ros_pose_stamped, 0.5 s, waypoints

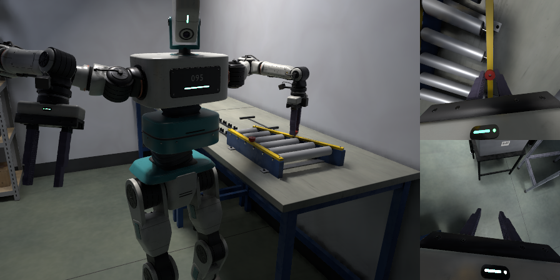R 346 -526 217, 31 -29 -91, -57 -82 7, 52. L 151 528 100, 0 0 -100, -31 95 0, 29. Base. Camera 1059 -604 523, -77 56 -32, 58 81 1
right_pose: {position: {x: 0.3461, y: -0.5262, z: 0.2166}, orientation: {x: 0.934, y: -0.284, z: 0.193, w: 0.097}}
right_gripper: {position: 0.0523}
left_pose: {position: {x: 0.1512, y: 0.5277, z: 0.0998}, orientation: {x: 0.158, y: -0.987, z: 0.001, w: 0.000}}
left_gripper: {position: 0.0286}
base: {forward: 0.0000, left: 0.0000, turn_left: 0.000}

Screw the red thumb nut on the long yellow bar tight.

right_pose: {position: {x: 0.3462, y: -0.5258, z: 0.2170}, orientation: {x: 0.934, y: -0.284, z: 0.193, w: 0.097}}
left_pose: {position: {x: 0.1515, y: 0.5283, z: 0.0989}, orientation: {x: 0.163, y: -0.987, z: 0.001, w: 0.000}}
left_gripper: {position: 0.0436}
base: {forward: -0.0001, left: 0.0000, turn_left: 0.000}
